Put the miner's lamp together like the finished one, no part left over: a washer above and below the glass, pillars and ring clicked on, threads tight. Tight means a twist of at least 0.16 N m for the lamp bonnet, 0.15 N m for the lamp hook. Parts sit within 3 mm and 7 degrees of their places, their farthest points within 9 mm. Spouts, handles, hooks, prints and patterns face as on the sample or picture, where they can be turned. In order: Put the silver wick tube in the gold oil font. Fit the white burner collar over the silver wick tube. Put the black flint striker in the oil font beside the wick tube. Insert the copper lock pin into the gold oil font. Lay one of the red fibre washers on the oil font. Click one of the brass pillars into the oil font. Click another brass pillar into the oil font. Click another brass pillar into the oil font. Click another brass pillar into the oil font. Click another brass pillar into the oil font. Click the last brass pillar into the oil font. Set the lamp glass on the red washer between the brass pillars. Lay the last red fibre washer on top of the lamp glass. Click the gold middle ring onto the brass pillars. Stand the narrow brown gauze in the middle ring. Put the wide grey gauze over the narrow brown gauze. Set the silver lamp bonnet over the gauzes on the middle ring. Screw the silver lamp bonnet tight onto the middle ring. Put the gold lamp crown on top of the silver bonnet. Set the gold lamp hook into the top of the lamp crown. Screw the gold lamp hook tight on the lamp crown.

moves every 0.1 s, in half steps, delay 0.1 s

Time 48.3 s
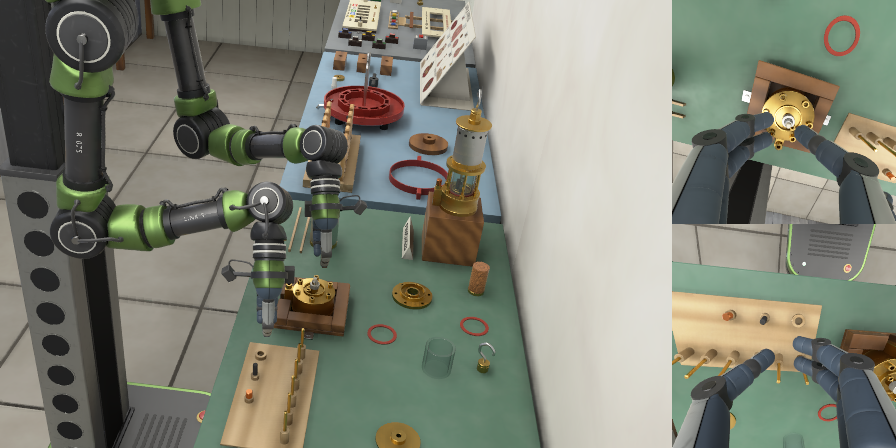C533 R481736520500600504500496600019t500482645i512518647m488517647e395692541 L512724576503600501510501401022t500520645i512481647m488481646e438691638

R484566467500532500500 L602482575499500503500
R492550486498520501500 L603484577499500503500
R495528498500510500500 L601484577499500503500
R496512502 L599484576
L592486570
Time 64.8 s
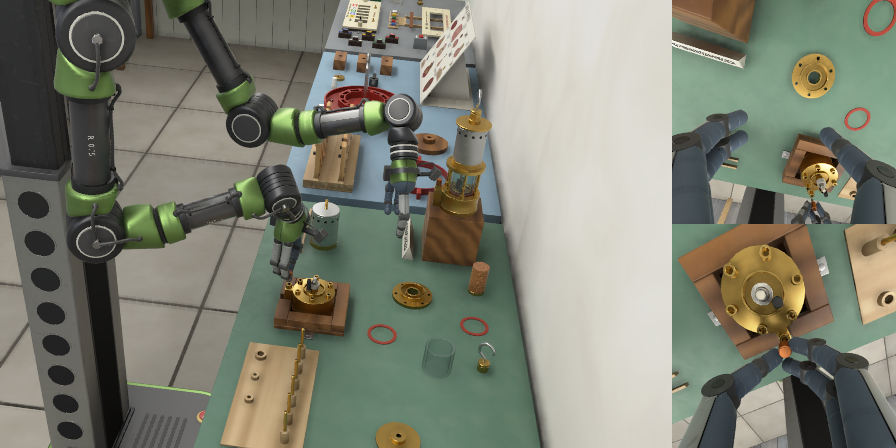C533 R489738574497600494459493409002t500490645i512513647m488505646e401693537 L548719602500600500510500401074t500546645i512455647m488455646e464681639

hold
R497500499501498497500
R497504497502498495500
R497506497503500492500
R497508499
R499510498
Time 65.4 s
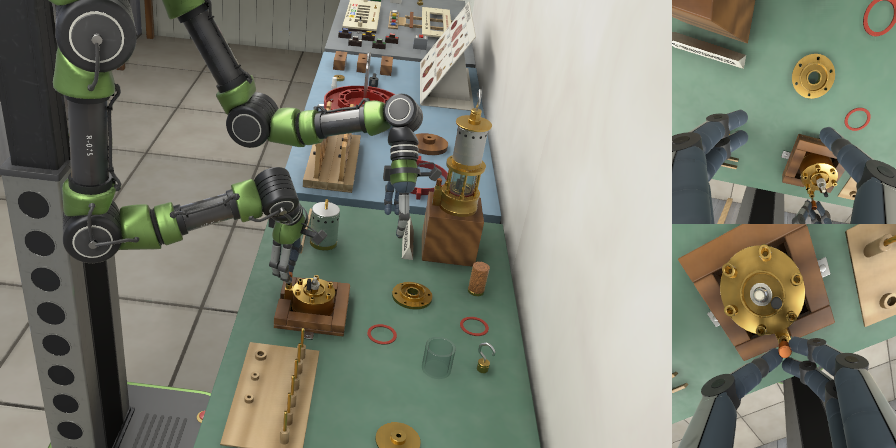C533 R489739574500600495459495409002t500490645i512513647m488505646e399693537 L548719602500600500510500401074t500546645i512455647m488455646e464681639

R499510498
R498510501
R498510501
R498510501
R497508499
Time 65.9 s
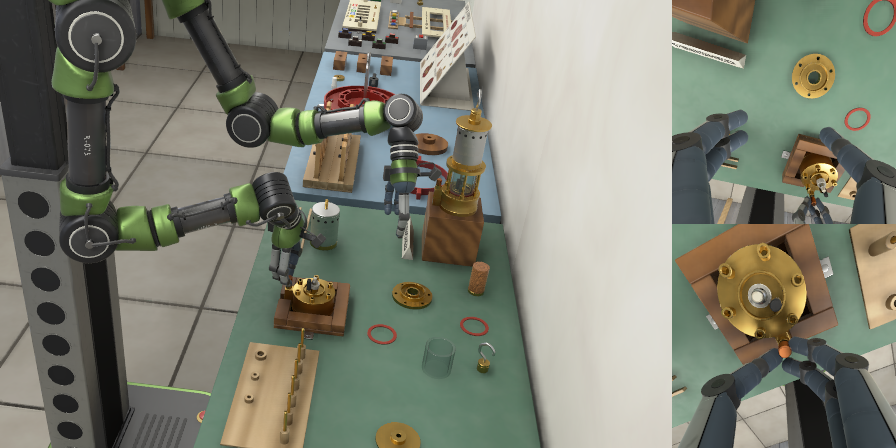C533 R489741574501600495459496409002t500490645i512513647m488505646e398693537 L548719602500600500510500401074t500546645i512455647m488455646e464681639

R498506501
hold
hold
hold
R497498499t500501500i500497499
R497494499t500499500i500499500
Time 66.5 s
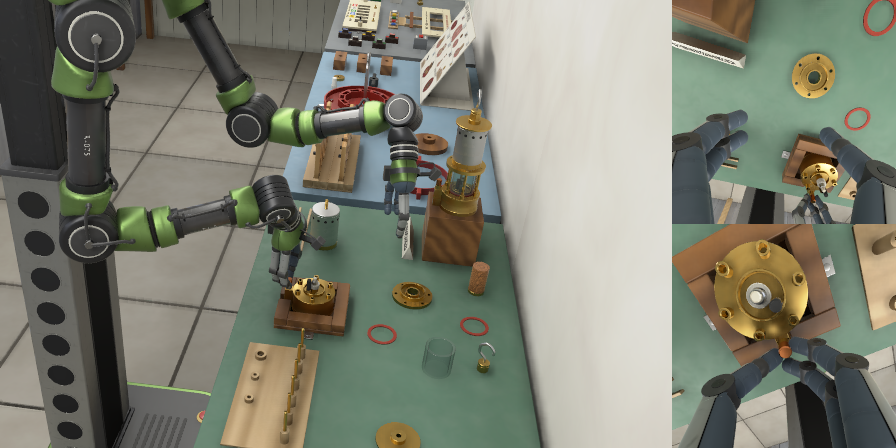C533 R489742574501600495459496409002t500490645i512514647m488505646e398692537 L548719602500600500510500401074t500546645i512455647m488455646e464681639

Rt500498500i500502500m500502500
R498494501t500497500i500503500m500503500
R498488501t500497500i500504500m500505500
R498480501t500495500i500504500m500509501
R498476501i500501500m500508501
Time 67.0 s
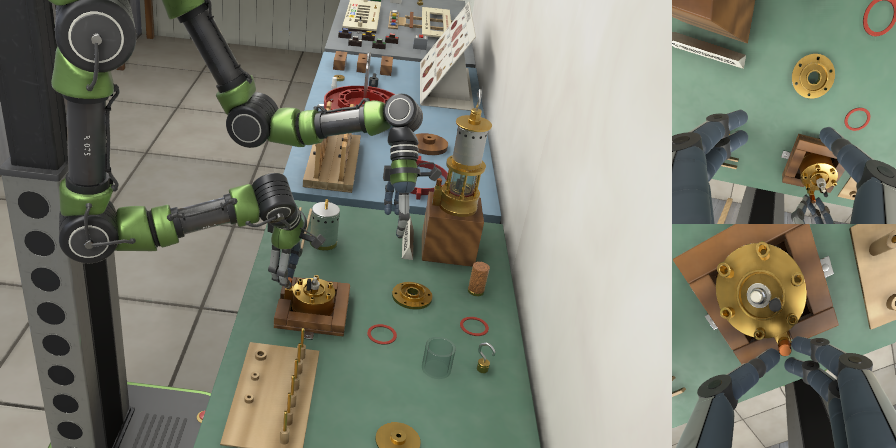C533 R489740574501600495459496409011t500486645i512518647m488510646e398692537 L548719602500600500510500401074t500546645i512455647m488455646e464681639

R498478501i500499500m500506501
hold
R498492501t500499500m500502500
hold
hold
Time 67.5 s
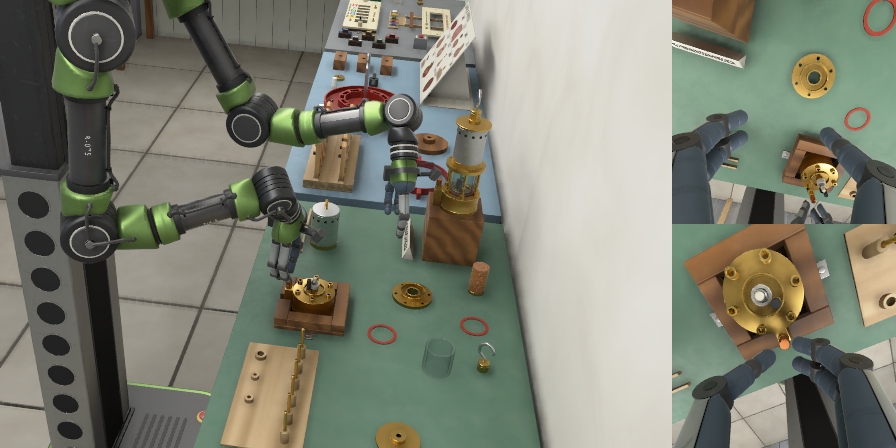C533 R489738574501600495459496409017t500483645i512517647m488516646e399693537 L548719602500600500510500401074t500546645i512455647m488455646e464681639

hold
R502482499500498500500t500491500i500508500m500509500
R509468496500494500500t500483500i500517500m500517500
R535462486503492501500t500479500i500521500m500521500
R567468473503488501500
R594486461503488501500
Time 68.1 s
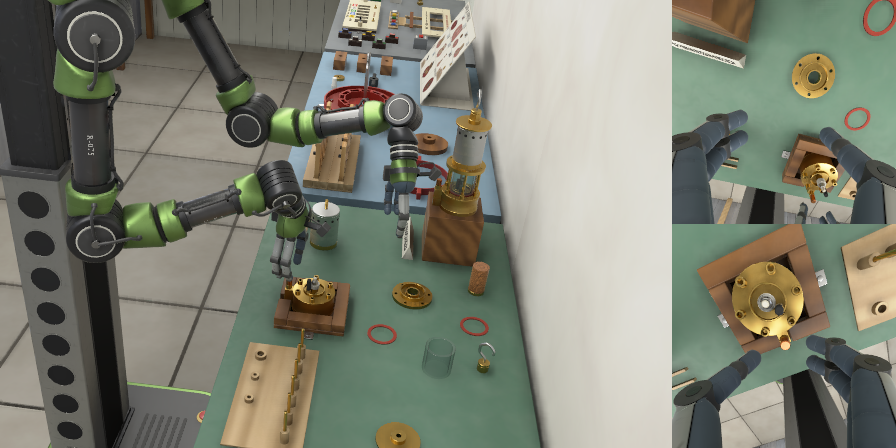C533 R492733573501600496462497408052t500464645i512534647m488533647e401693538 L548719602500600500510500401074t500546645i512455647m488455646e464681639

R612500456502486499500
R619510453502486499500
R621512452502486499500
R620514450503488501500
R618516451503488501500
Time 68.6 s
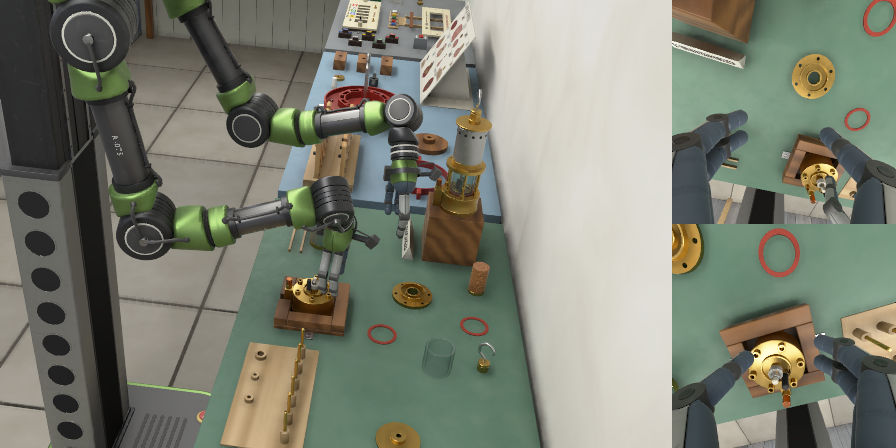C533 R517734563501600498472498404062t500460645i512539647m488539646e424692541 L548719602500600500510500401074t500546645i512455647m488455646e464681639

R613528453502486499500
R604544459502486499500
R574566469502486499500
R541578483502488499500
R512574493
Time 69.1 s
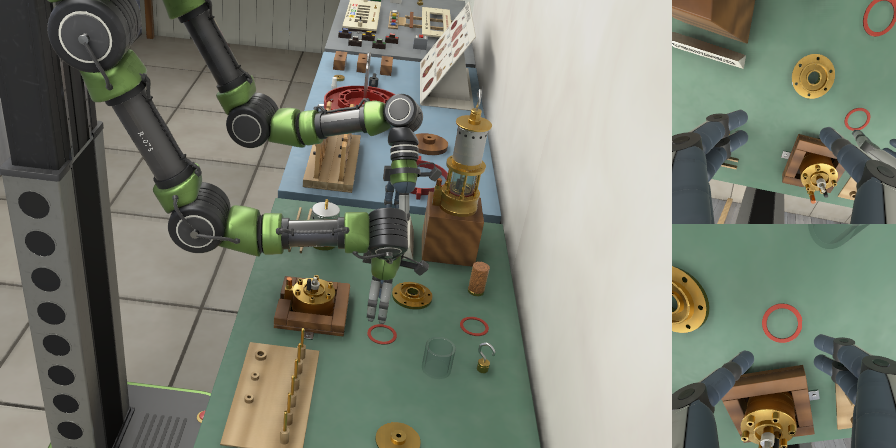C533 R539743554500600500482500402062t500460645i512539647m488539646e448685539 L548719602500600500510500401074t500546645i512455647m488455646e463682639

R500556500499494498500
R498530501
hold
R498502501
hold
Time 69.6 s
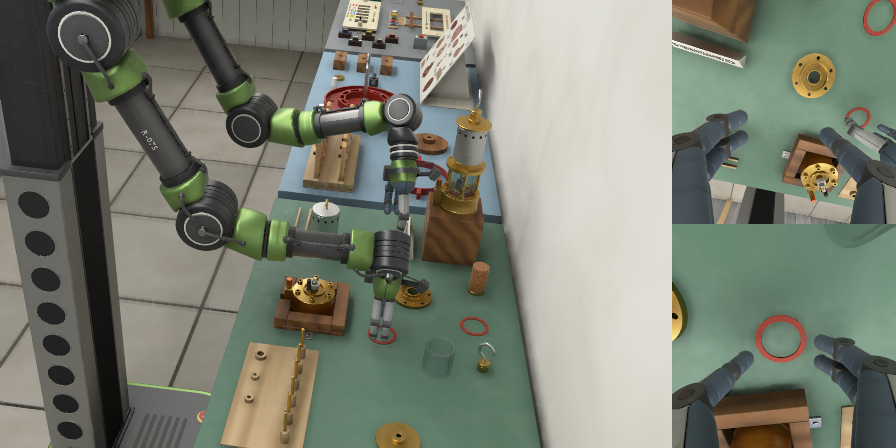C533 R540753554500600500485500401062t500460645i512539647m488539646e452683539 L548719602500600500510500401074t500546645i512455647m488455646e463682639

hold
hold
R496502502500502500500
R495506504
R495510504
R497512503
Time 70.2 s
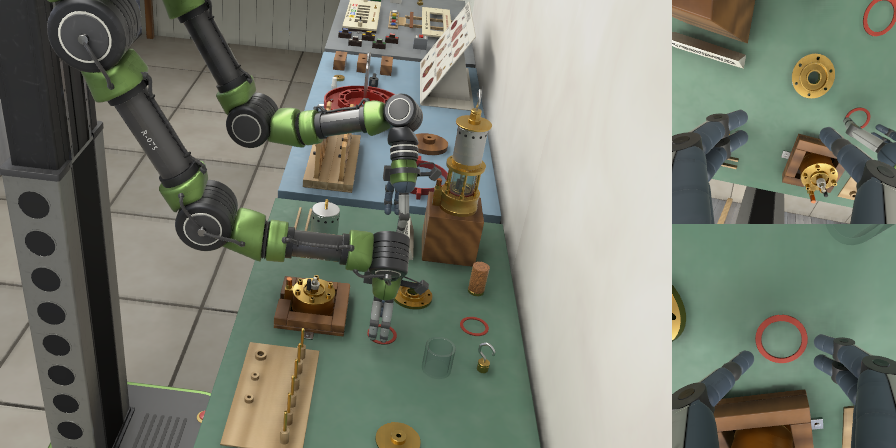C533 R540754554500600500484500401062t500460645i512539647m488539646e452683539 L548719602500600500510500401074t500546645i512455647m488455646e463682639

R498512501
R498510501
R498510501
R498512501
R498510501
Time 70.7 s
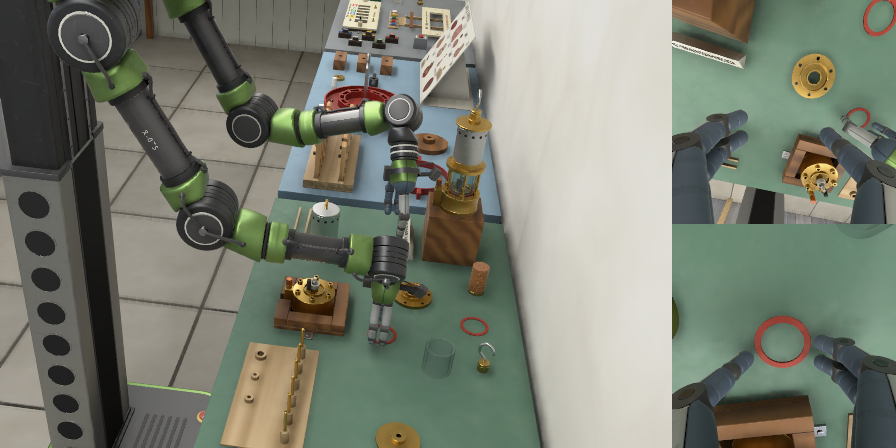C533 R540757554500600500484500401062t500460645i512539647m488539646e452683539 L548719602500600500510500401074t500546645i512455647m488455646e463682639

R498508501
R497508499
R497508499
R498498501
hold
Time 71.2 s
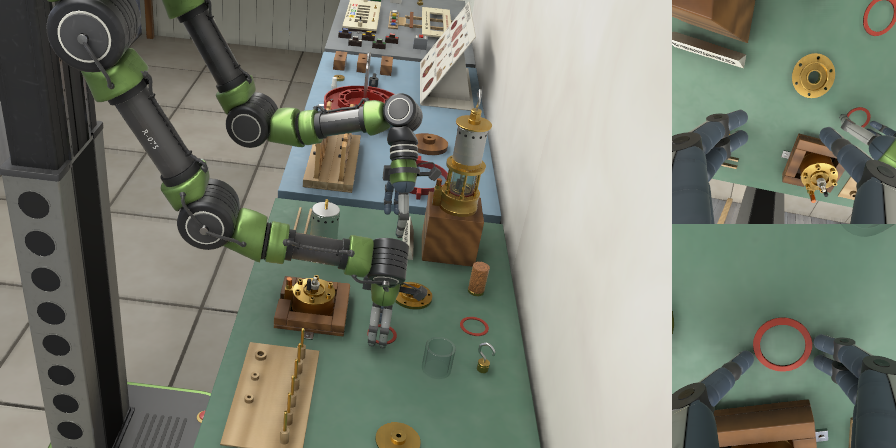C533 R540758554500600499484499401062t500460645i512539646m488538646e453683539 L548719602500600500510500401074t500546645i512455647m488455646e463682639

hold
hold
hold
R496498500
Rt500505500i500495500m500495500
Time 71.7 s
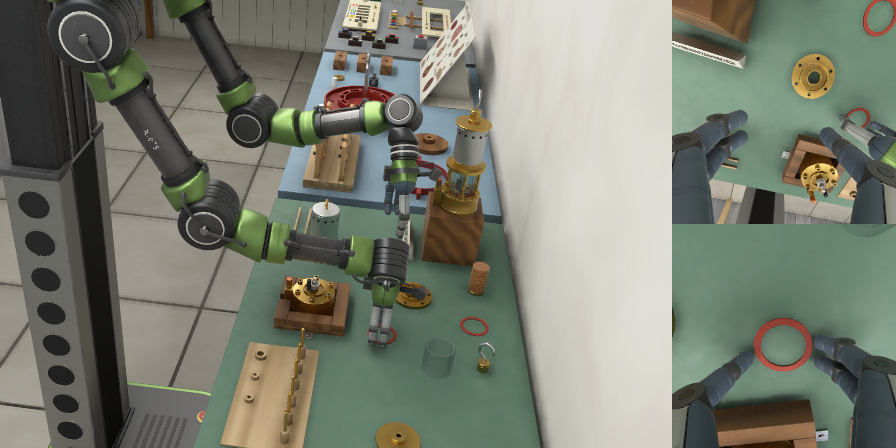C533 R540758555500600500484500401062t500460645i512539647m488539646e453683539 L548719602500600500510500401074t500546645i512455647m488455646e464682639

hold
Rt500505500i500495500m500495500
Rt500505500i500495500m500495500
Rt500505500i500495500m500495500
Rt500505500i500495500m500495500
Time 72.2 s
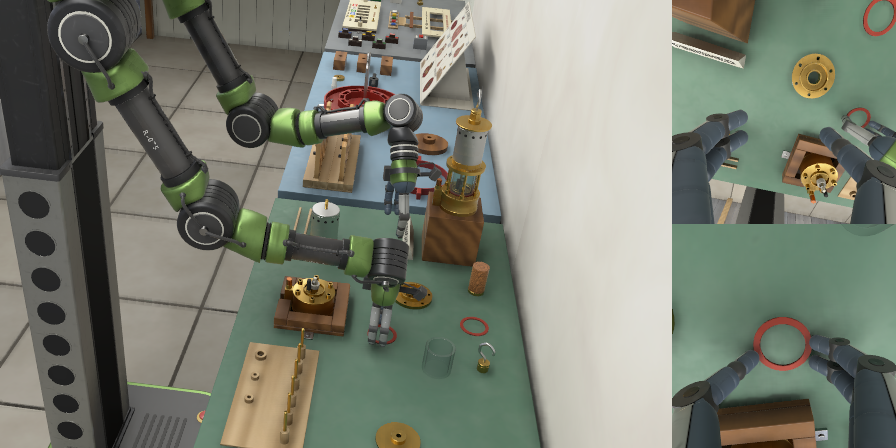C533 R540758554500600500484500401049t500467645i512533647m488532647e452683539 L548719602500600500510500401074t500546645i512455647m488455646e463682639

Rt500505500i500501500m500495500
Rt500505500i500501500m500495500
R497502499t500505500m500495500
Rt500501500i500499500m500499500
R497502499t500506499i500494499m500495499
R497500499t500512496i500489498m500490497
Rt500516495i500488497m500488496
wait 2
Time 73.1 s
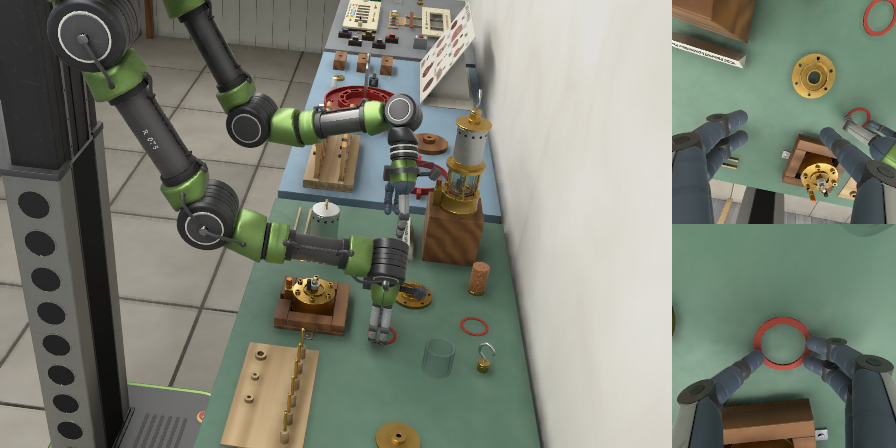C533 R540757554500600500484500401042t500471645i512531646m488528647e452683539 L548719602500600500510500401074t500546645i512455647m488455646e464682639

R498482501
R494462502
R485434506502494499500
R467418514500490500500
R440414527500486500500
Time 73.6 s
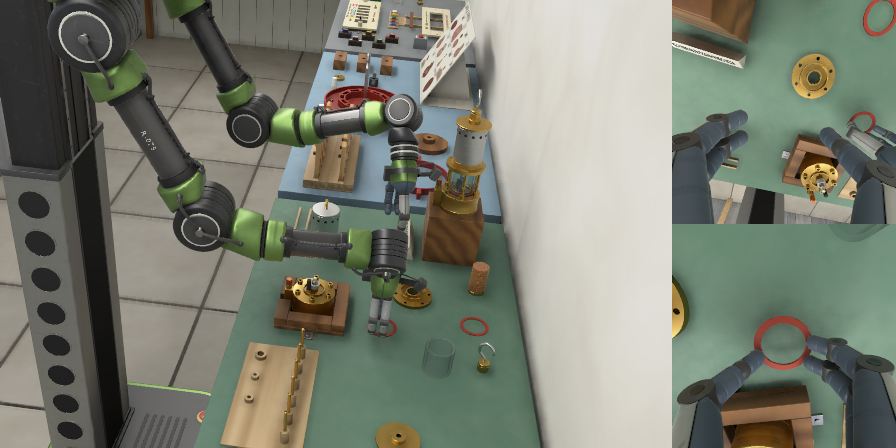C533 R538749555500600500487500401042t500471645i512532646m488528646e449684539 L548719602500600500510500401074t500546645i512455647m488455646e463682639

R414422538501486502500
R397430545501486502500
R390434548501486502500
R389436550500486500500
R391440549500486500500
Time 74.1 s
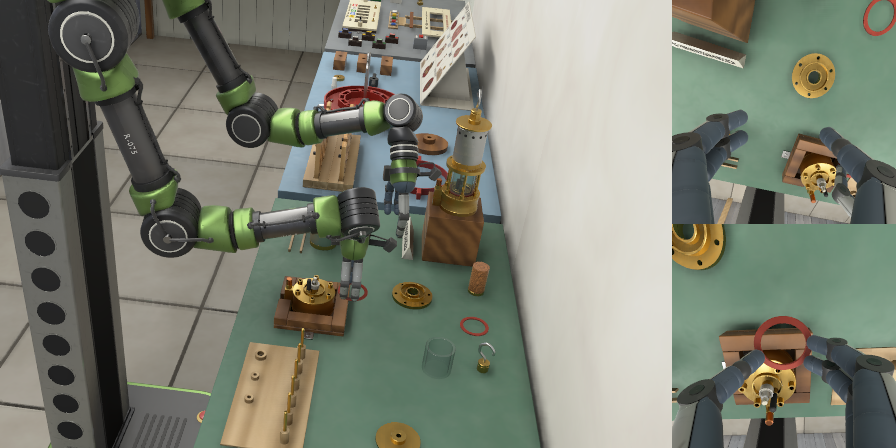C533 R520734563500600500496500400042t500471645i512532646m488528646e435690541 L548719602500600500510500401074t500546645i512455647m488455646e463682639

R403462542501486502500
R421490535501486502500
R451518522501488502500
R477530512
R493526503
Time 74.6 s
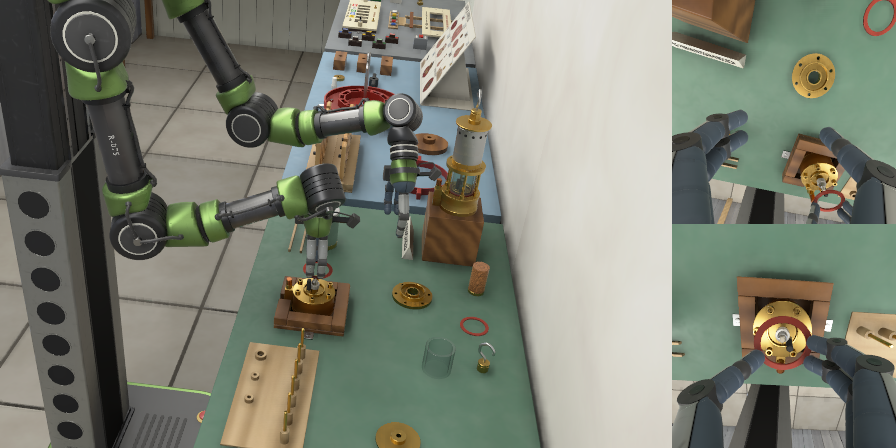C533 R503731571500600500506500400042t500471645i512532646m488528646e420693541 L548719602500600500510500401074t500546645i512455647m488455646e464681639

hold
hold
hold
hold
R496502500497500499500
R494512500497500497500
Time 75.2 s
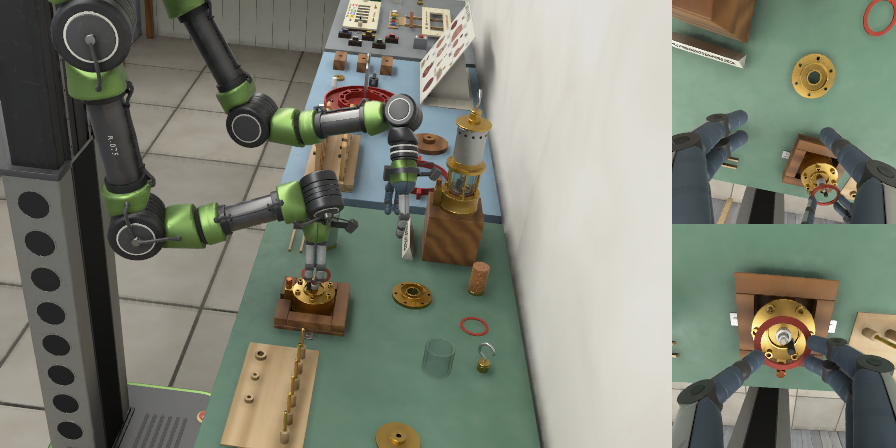C533 R503733571500600500507500400042t500471645i512532646m488528646e420693541 L548719602500600500510500401074t500546645i512455647m488455646e464682639

R494532500497500497500
R496548502
R496540502
R498522501
hold
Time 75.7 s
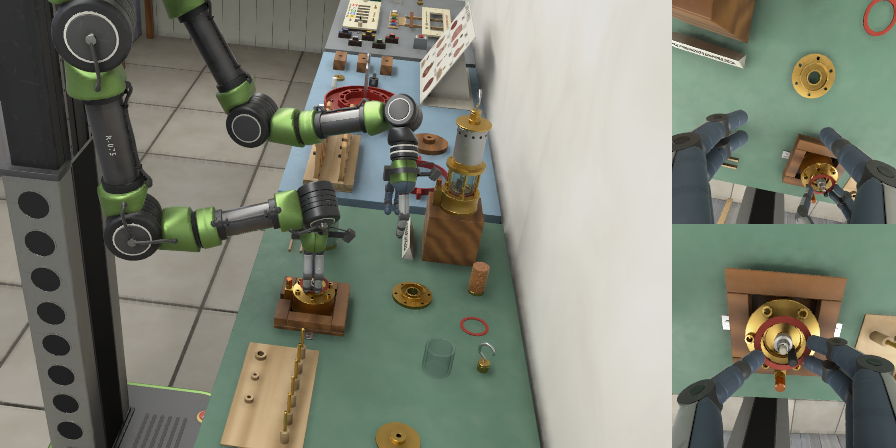C533 R502740571501600499507499400042t500471645i512532646m488528646e418693541 L548719602500600500510500401074t500546645i512455647m488455646e464682639

hold
hold
R498498501499500498500
R498502501
R498506501498500496500
R500508500
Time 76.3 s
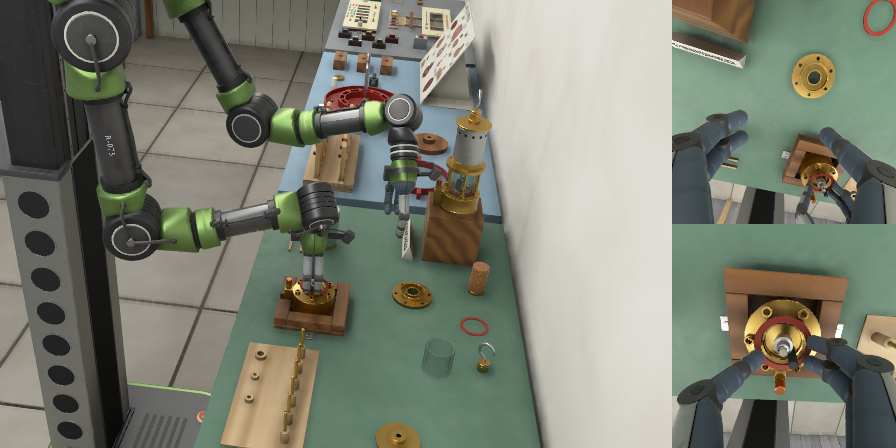C533 R502741571502600498507498400042t500471645i512532646m488528646e417693541 L548719602500600500510500401074t500546645i512455647m488455646e464681639

R498510501
R498510501
R498510501
R498508501
R498506501
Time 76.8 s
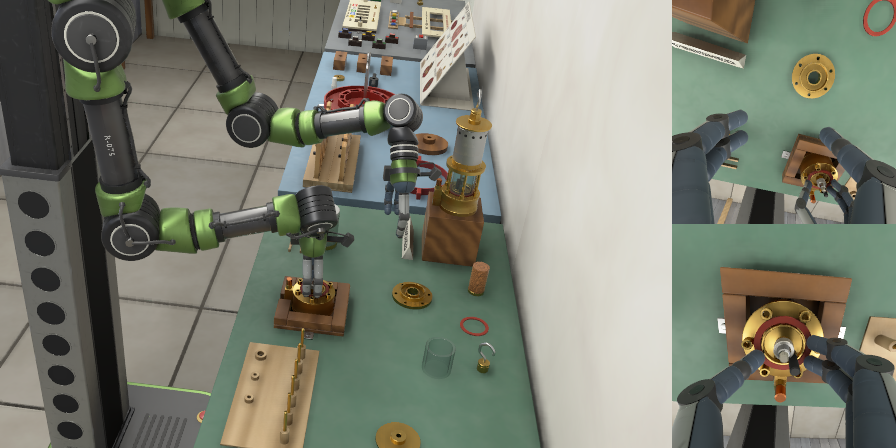C533 R502743571503600498507498400042t500471645i512532646m488528646e417693541 L548719602500600500510500401074t500546645i512455647m488455646e464681639

hold
R498498501
hold
hold
hold
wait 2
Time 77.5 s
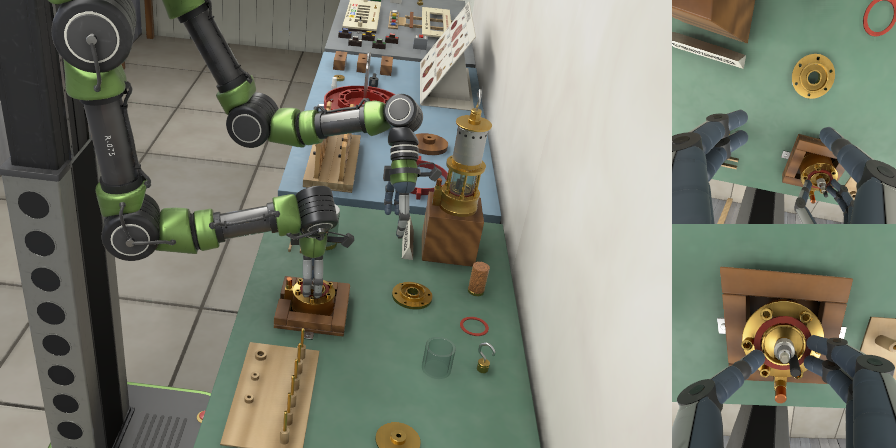C533 R502743571503600498507498400042t500471645i512532646m488528646e417693541 L548719602500600500510500401074t500546645i512455647m488455646e464681639

hold
R497490499
R497482499
R497482499
hold
hold
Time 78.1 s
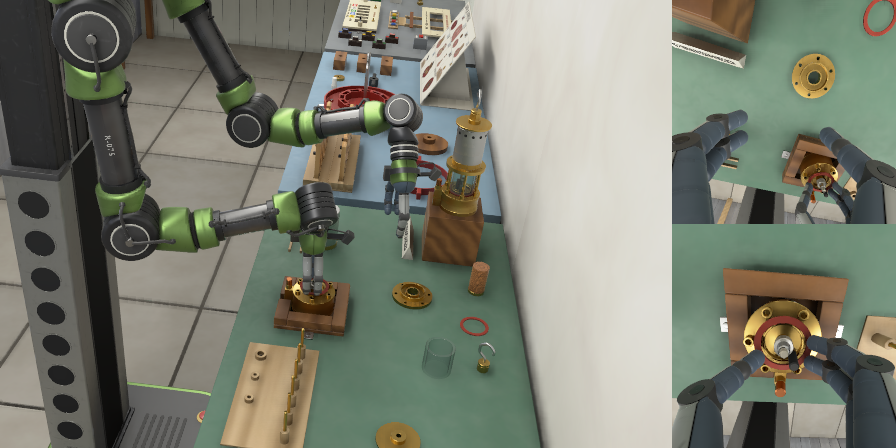C533 R502741571503600498507498400042t500471645i512532646m488528646e417693541 L548719602500600500510500401074t500546645i512455647m488455646e464681639

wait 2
R498500501
R498504501499500498500
R498508501
R498510501
R498510501
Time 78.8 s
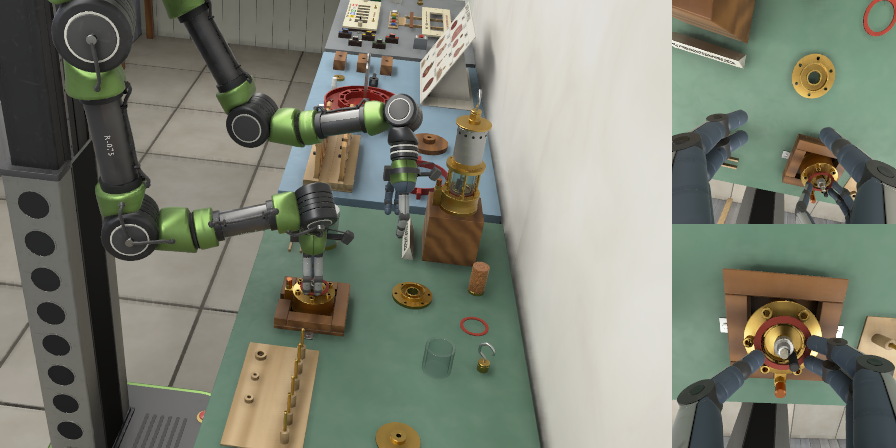C533 R502742571503600498507497400042t500471645i512532646m488528646e416693541 L548719602500600500510500401074t500546645i512455647m488455646e464681639

R498508501
R498508501
R498508501
hold
R498498501
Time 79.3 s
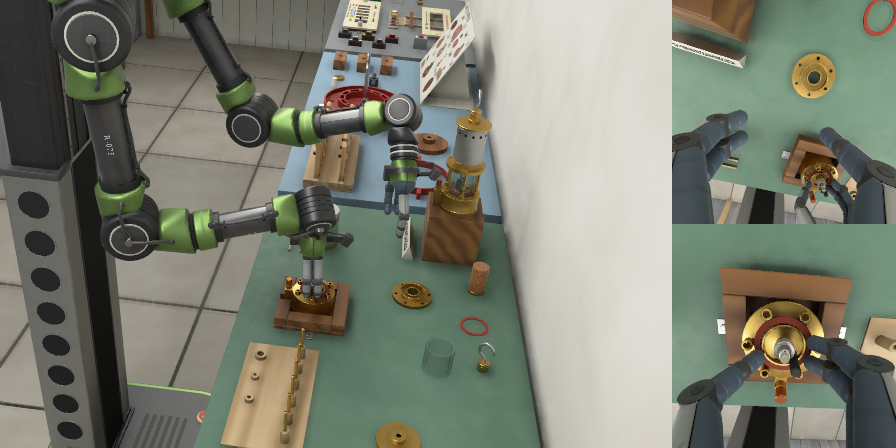C533 R502743571504600497507497400042t500471645i512532646m488528646e416693541 L548719602500600500510500401074t500546645i512455647m488455646e464681639

hold
hold
hold
hold
hold
R497490499
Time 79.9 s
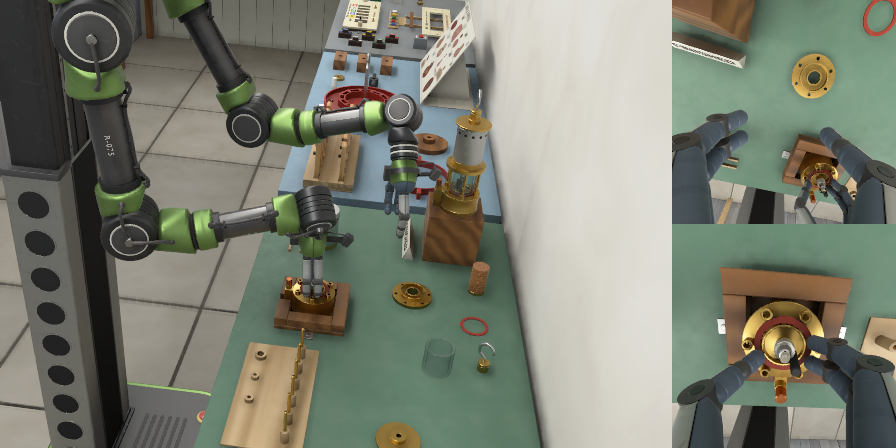C533 R502743571503600497507497400042t500471645i512532646m488528646e416693541 L548719602500600500510500401074t500546645i512455647m488455646e464681639

R497480499
hold
R498488501
hold
hold
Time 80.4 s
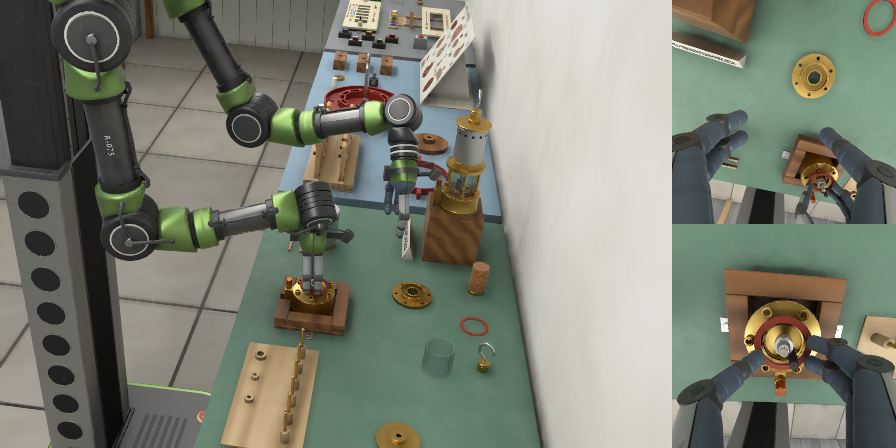C533 R502740571504600498506497400042t500471645i512532646m488528646e416693541 L548719602500600500510500401074t500546645i512455647m488455646e464681639

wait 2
R498504501
R498506501498500501500
R497510499
R498510501
R498510501
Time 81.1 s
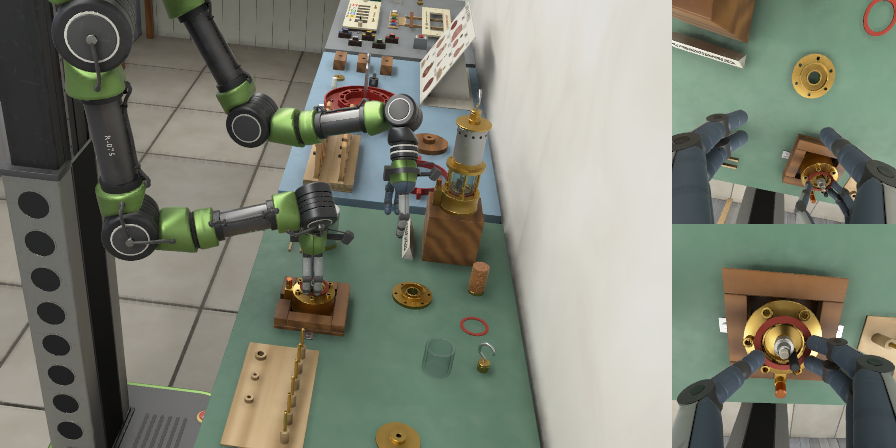C533 R502742571503600497507497400042t500471645i512532646m488528646e417693541 L548719602500600500510500401074t500546645i512455647m488455646e464681639

R498508501
R497508499
R497508499
hold
R498498501
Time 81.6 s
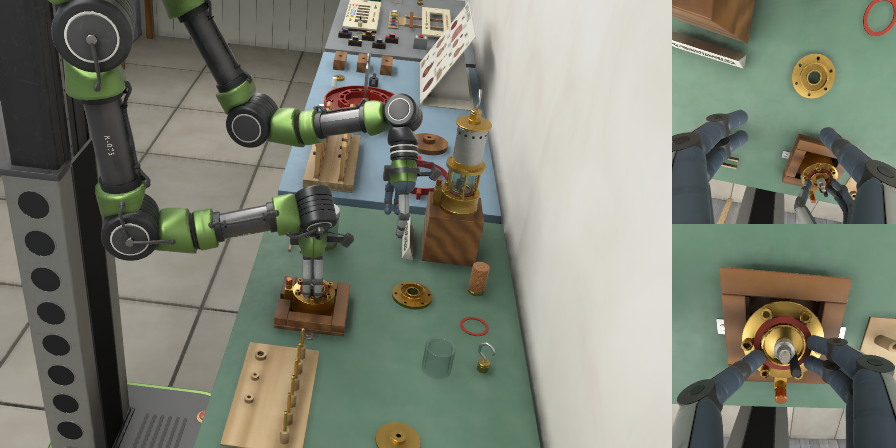C533 R502743571503600497507496400042t500471645i512532646m488528646e417693541 L548719602500600500510500401074t500546645i512455647m488455646e464681639

hold
hold
hold
hold
hold
R497488499
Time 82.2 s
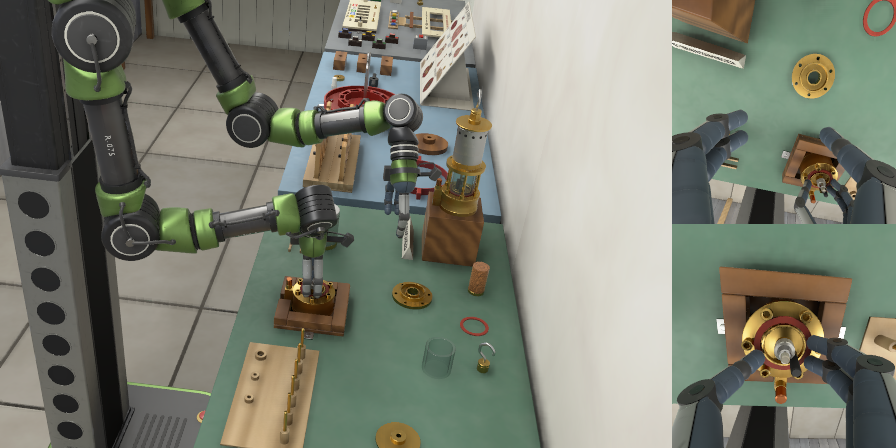C533 R502743571503600497507497400042t500471645i512532646m488528646e417693541 L548719602500600500510500401074t500546645i512455647m488455646e464682639

R497480499
R497480499
hold
hold
hold
